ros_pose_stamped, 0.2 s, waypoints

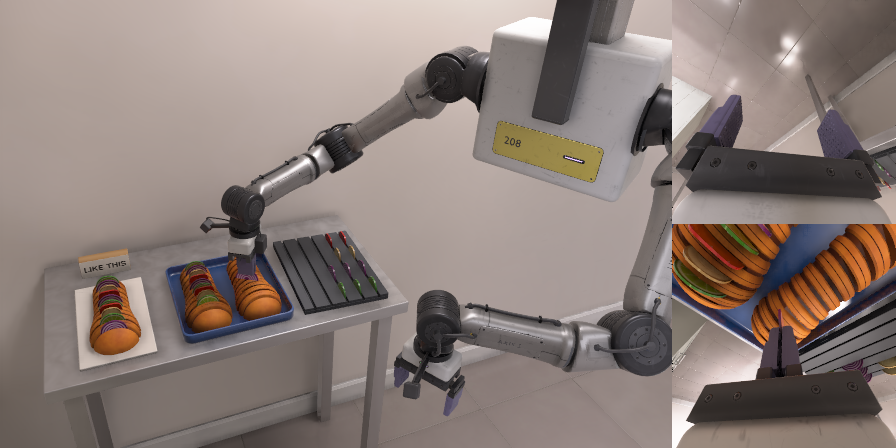R 395 -528 106, 0 0 -100, -88 -47 0, 2. L 450 -3 106, 0 0 -100, 0 -100 0, 94. Camera 1164 311 917, -68 -51 -52, -62 78 4
right_pose: {position: {x: 0.3954, y: -0.5281, z: 0.1059}, orientation: {x: -0.857, y: 0.515, z: 0.001, w: 0.002}}
right_gripper: {position: 0.0021}
left_pose: {position: {x: 0.4499, y: -0.0034, z: 0.1063}, orientation: {x: -1.000, y: 0.000, z: 0.000, w: 0.000}}
left_gripper: {position: 0.0940}

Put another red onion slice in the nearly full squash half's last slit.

right_pose: {position: {x: 0.4550, y: -0.5303, z: 0.1138}, orientation: {x: -0.922, y: 0.388, z: 0.000, w: 0.003}}
right_gripper: {position: 0.0045}
left_pose: {position: {x: 0.4500, y: -0.0032, z: 0.1063}, orientation: {x: -1.000, y: 0.000, z: 0.000, w: 0.000}}
